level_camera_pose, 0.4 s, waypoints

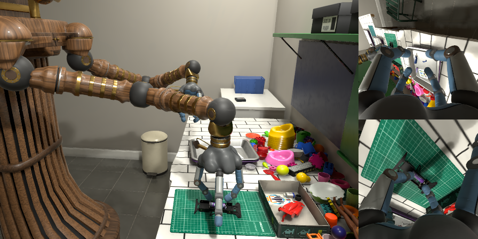R 125 498 731, 2 100 0, 99 -2 -14, 37, tips 0 -28 179, 146 0 157, 0 28 179, -146 0 158. L 48 386 1221, -8 74 -66, -64 47 61, 60, tips 0 40 179, 40 0 179, 0 -39 179, -40 0 179. Camera 544, 0 31 95, 100 0 0
R531625433502600500599498486037t500500500i500500500m500500500r500500500 L512596555492574434436547561060t500500500i500500500m500500500r500500500

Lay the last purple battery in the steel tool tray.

R531627433501600500599499485037
